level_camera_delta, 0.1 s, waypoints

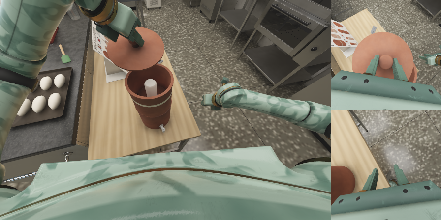R 229 506 320, -1 91 42, 100 4 -5, 44. L -97 194 361, 23 79 56, 84 13 -53, 37. Base. Camera 649, 0 88 48, 100 0 0

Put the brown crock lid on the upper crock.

R499499500 L558520456488517503490
